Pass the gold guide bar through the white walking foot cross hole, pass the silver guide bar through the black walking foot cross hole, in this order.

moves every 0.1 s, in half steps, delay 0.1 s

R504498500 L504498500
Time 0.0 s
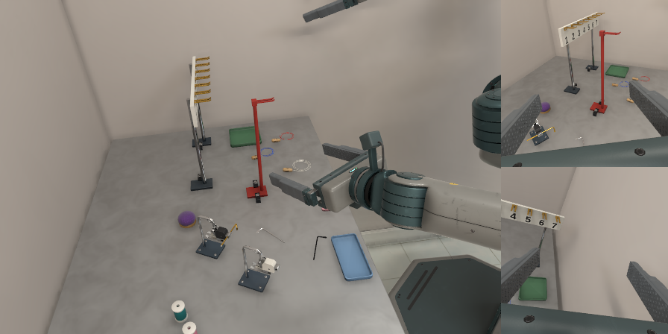C537 R535584559411536527517472594128e666534580 L516623416448529580583493556128e621589316

R504494500 L502494500
R504486500e498490500 L502486500e498490500
R504474502e498478500 L502474500e498476500
R504460502e498462500 L504460500e498462500
R504448502e498450498 L504446500e500450500
R504434500e502440496 L504434500e500440500
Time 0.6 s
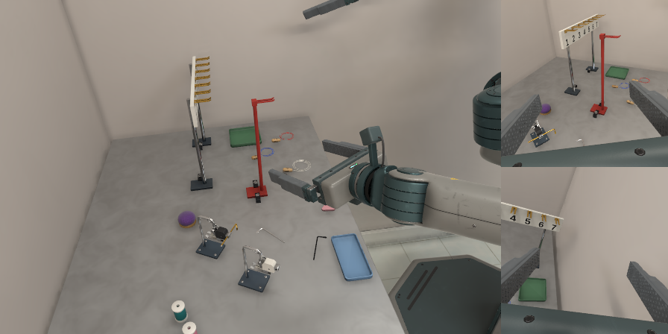C537 R535579559411537527517472594128e667529580 L516618416448529580583493556128e622584316

R504430500e502438496 L504428502e500436502
R502432500e500440496 L502432502e498438500
R502438500e500442498 L502438502e498442500
R502442502e498444500 L502444500e498446500
R504442500e498444500 L502442500e498446500
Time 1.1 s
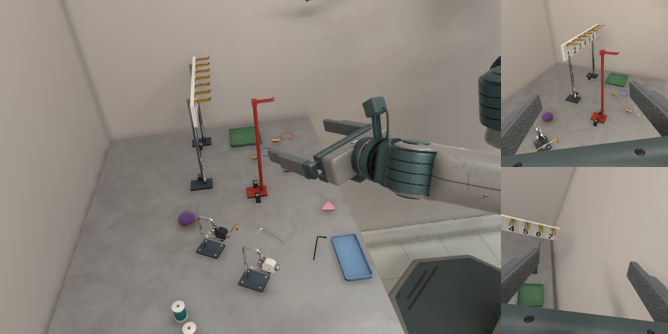C537 R535566559411537527517472594128e667517579 L516605416448529580583493556128e622572316

R504442500e498444500 L504440500e500444500
R504442500e498444500 L504442500e500446500
R504442502e498444500 L504442500e500444500
R504440502e498442500 L504442500e498444500
R504440500e498442500 L504440502e498442500
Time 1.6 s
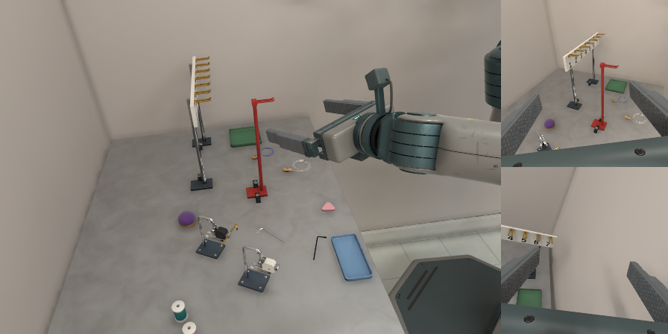C537 R535556559411537527517472594128e667506579 L516595416448529580583493556128e622561316

R504440500e498442500 L504440502e498444500
R504440500e498442498 L504440502e498444500
R504440502e498442498 L502440500e498444500
R504442502e498444500 L502440500e498444500
R504442500e498444500 L502440500e498444500
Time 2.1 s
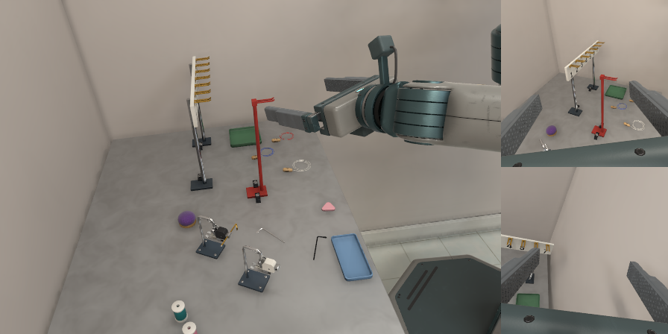C537 R535544559411537527517472594128e667495579 L516583416448529580583493556128e622550316

R504444500e498444500 L504442500e498444500
R504448500e496446502 L504448500e498448498
R504458500e493454505 L504458500e496456498
R504472500e493468505 L504472502e496470498
Re496484502
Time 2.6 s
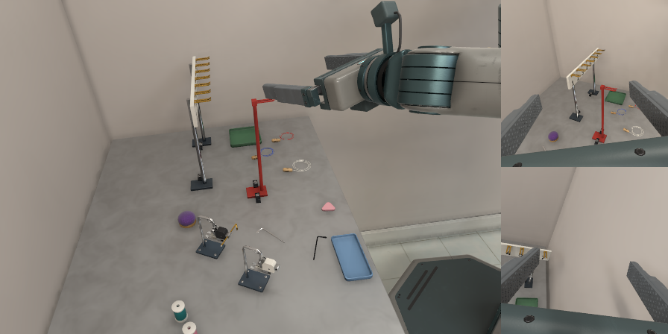C537 R535535559411537527517472594128e667485580 L516574416448529580583493556128e621540316

hold
hold
hold
hold
R504496502
hold
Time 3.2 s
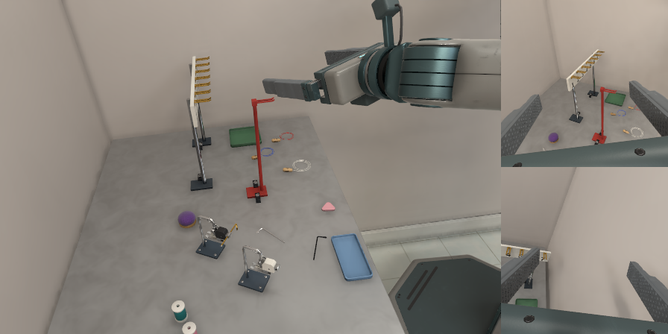C537 R535534559411537527517472594128e667484580 L516573416448529580583493556128e621539316

Le498512498
Le498528496
Le499538494
Le499542494
Le499544494
Le499548494
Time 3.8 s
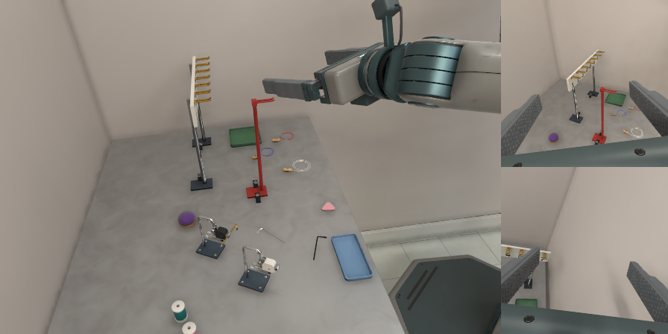C537 R535534559411537527517472594128e667484580 L516573416448529580583493556128e622546315

Le499552494
Le499556494
Le496558496
Re500500498 Le494564499
Le494566499
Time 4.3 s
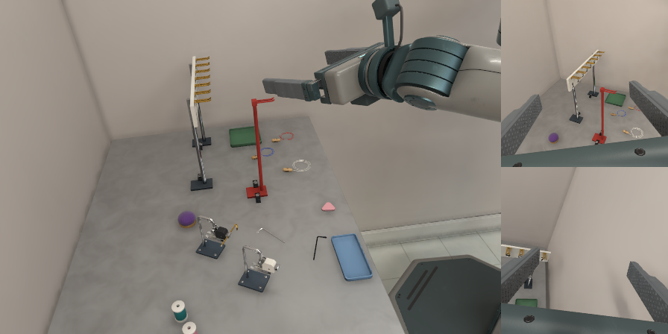C537 R535534559411537527517472594128e667484580 L516573416448529580583493556128e621557314

Le490574501
L500500498500498500460e488572503
L491512495504494496460e488550503
L478526488509488491460
L464548484514480486460
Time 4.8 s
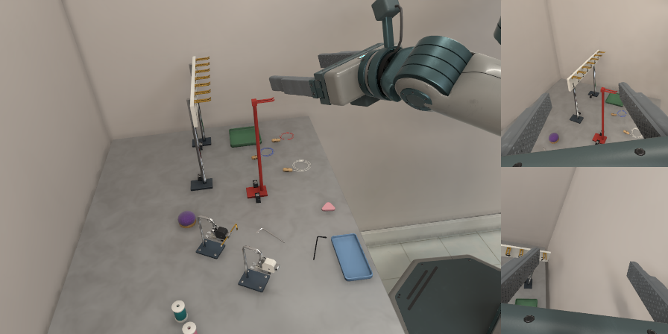C537 R535534559411537527517472594128e667484580 L514575415447528580581490558087e620569314

L453566479518472482460
L445582478522466479461
L443592477523464477500
L445600480525462477500
L448604484525462475500
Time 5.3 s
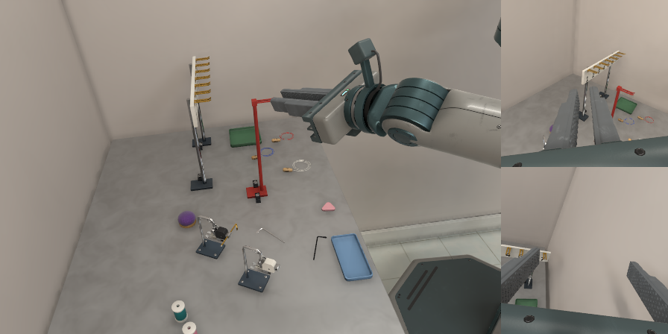C537 R535534559411537527517472594128e667484580 L503590411435525571565471570017e616562314

L452606488525462475500e387388513
L457608491523462475500e372414521
L461612495523462475500e368454526
L466612500523460475500
L470612504523460475500
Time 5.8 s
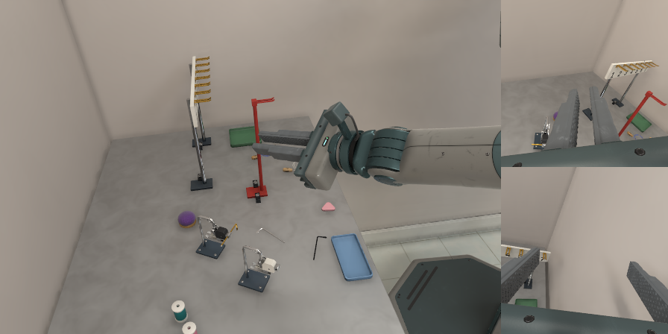C537 R535534559411537527517472594128e667484580 L495610410424526559542450576017e593549317

L475610507523460475500
L477606511523462475500
L482602516523462475500
L484596520523462475500
L488592522525462475500e375540565
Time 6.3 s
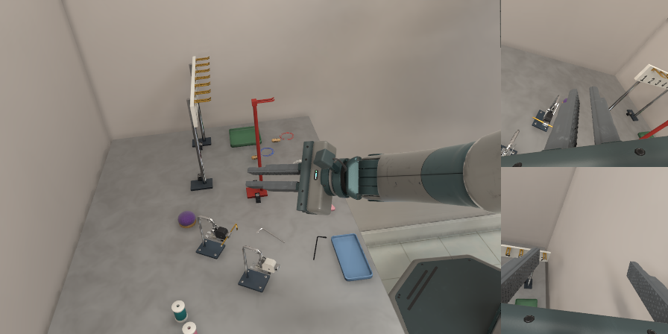C537 R535534559411537527517472594128e667484580 L489631412415531543512433573017e570557325

L493588523525462475500e370532576
L497582523525462475500e375530583
L499578522523462475500e391532581
L503574522523462475500
L504568520525462475500
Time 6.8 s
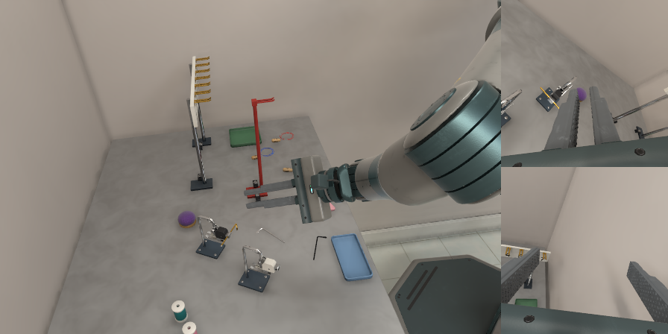C537 R535534559411537527517472594128e667484580 L487650417412541525480421558017e548563340

L506562519525462475500
L508558517525462475500
L508554515523462475500
L504548514521464477500
L495544511520470480500
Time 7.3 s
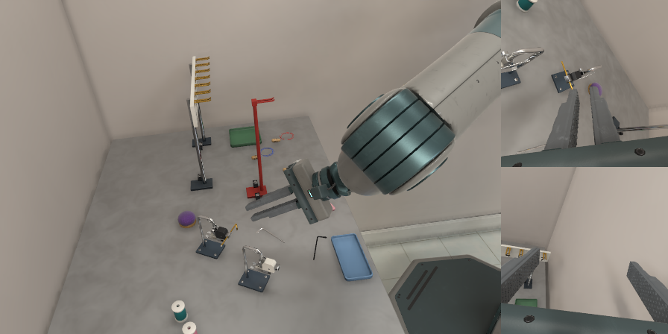C537 R535534559411537527517472594128e667484580 L488661420415551513456418538017e537569351

L481538508514480486500
L473532507
L476522503
hold
hold
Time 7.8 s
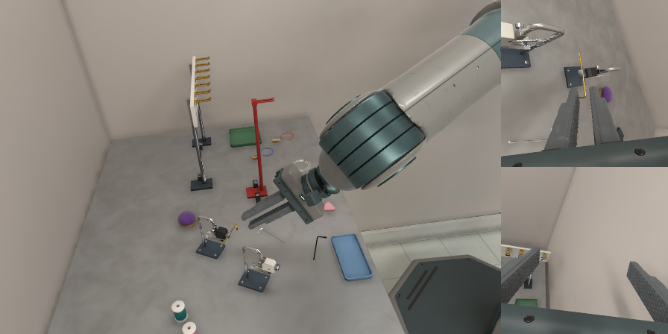C537 R535534559411537527517472594128e667484580 L483669422418557508447420526017e533572356

hold
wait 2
L502496500
L504494500
hold
L504494502
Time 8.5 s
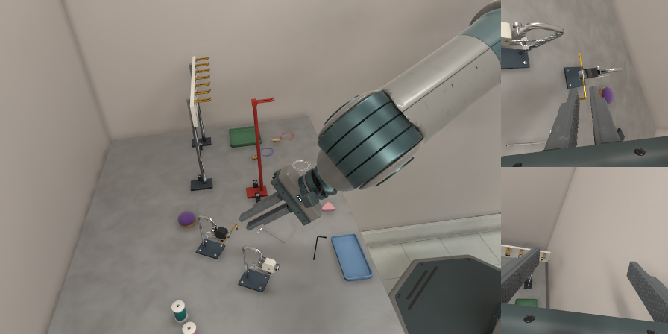C537 R535534559411537527517472594128e667484580 L483669422418557508447420526017e533571355

hold
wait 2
L500500500
L488508501
L476518503
L468524504
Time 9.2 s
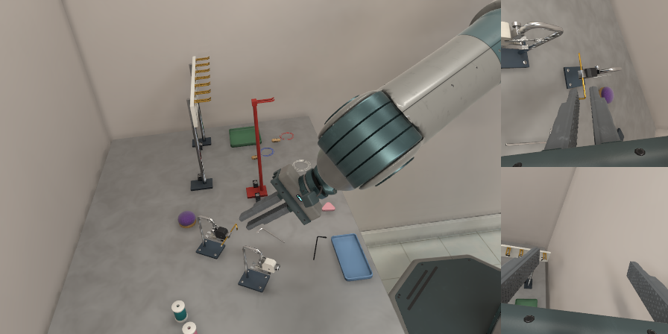C537 R535534559411537527517472594128e667484580 L482669422418557508447420526017e533572356

L466524504
L468522504
L472518503
L482512502
hold
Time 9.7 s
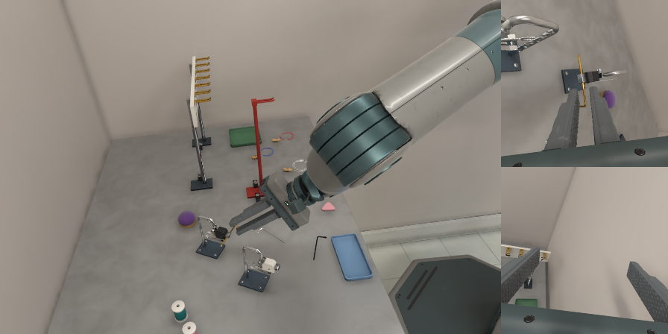C537 R535534559411537527517472594128e667484580 L475674423418557508447419526017e531574360

hold
hold
hold
L502498500500500500484
hold
hold
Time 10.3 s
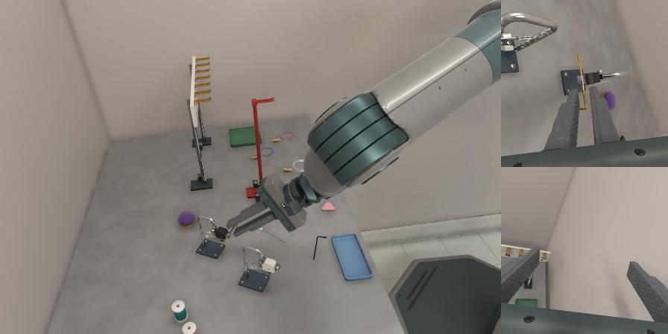C537 R535534559411537527517472594128e667484580 L475675423418557508446420526002e531574360

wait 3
L507496507
L510496515
L515498528
L521498540
L526498547
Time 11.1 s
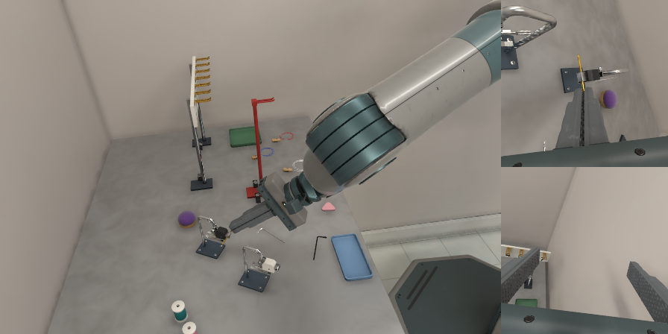C537 R535534559411537527517472594128e667484580 L476675425418557508447420526002e529575362

L526498551
L526496551e475518547
R504498500 L528498549
L540496534
L556498510
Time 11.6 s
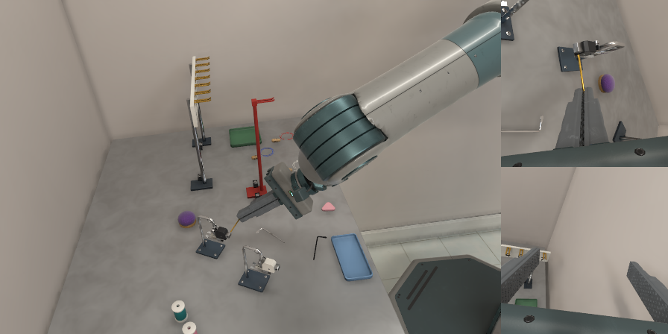C537 R535534560411537527517472594128e667484580 L481675436418557508446420526002e525579370

L576504475
L588510445
L598508424502500500500
L599502414
L596494412
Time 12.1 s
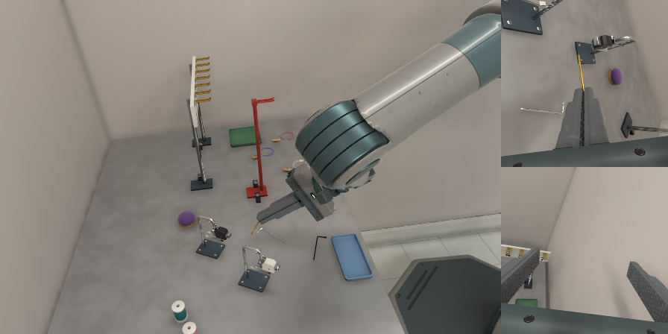C537 R535534559411537527517472594128e667484580 L498676426418557508446420525002e529580364

L587488415502498500500
L562486424
L537488435
L514492450
L502494462
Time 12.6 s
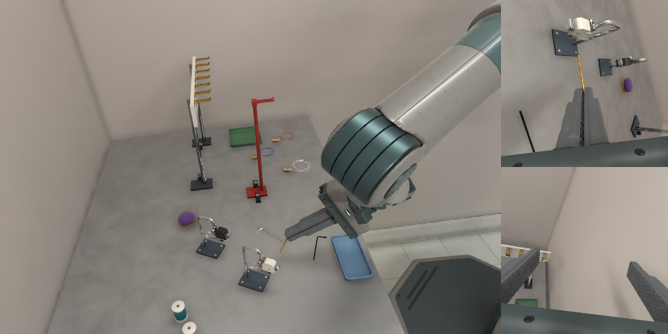C537 R535534559411537527517472594128e667484580 L509675412418557508446419524002e536576354

L497496474
L496498482
hold
hold
hold
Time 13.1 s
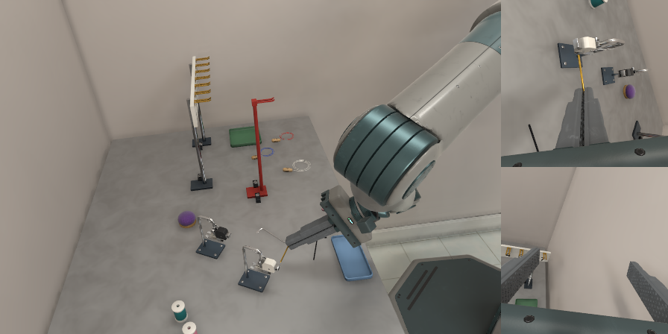C537 R535534559411537527517472594128e667484580 L508675408418557508446419524002e538574351

hold
L500496496500502500500
L497496492
L497496490
L497496490
L497498490
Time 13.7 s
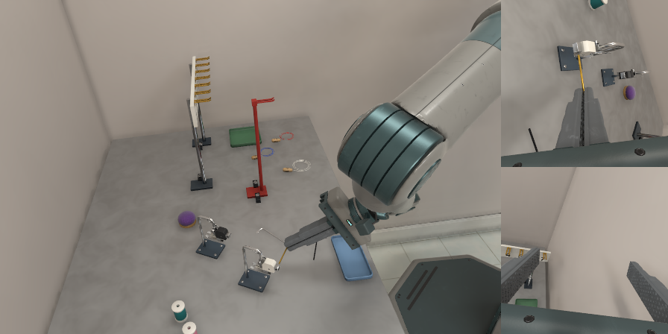C537 R535534559411537527517472594128e667484580 L507674407419557508446420524002e539573350

L497498490
L499498492
hold
hold
hold
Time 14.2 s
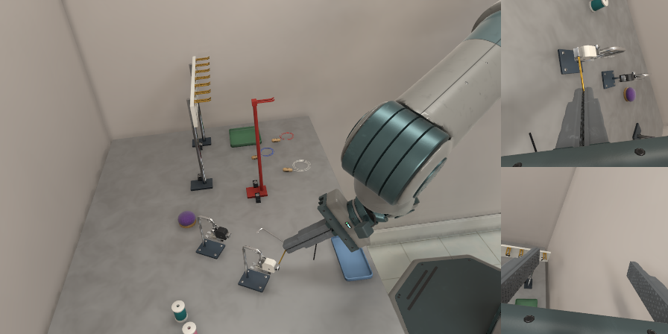C537 R535534559411537527517472594128e667484580 L507675406419558509446420524002e539572349

hold
L499496494
L497496488
L493496479
L491496475
L490496469
L488496467
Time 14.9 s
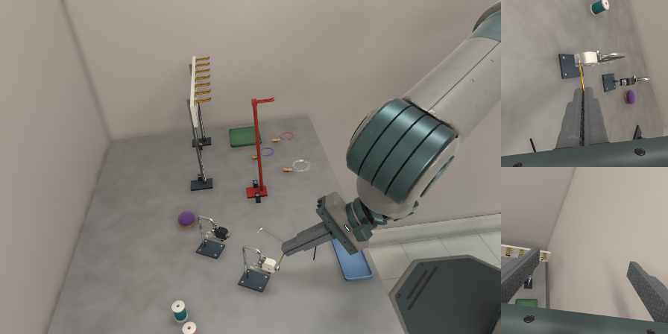C537 R535534559411537527517472594128e667484580 L505675403419558509445420524002e541570346

L488496465
L488496467
hold
L489496471
R501498494
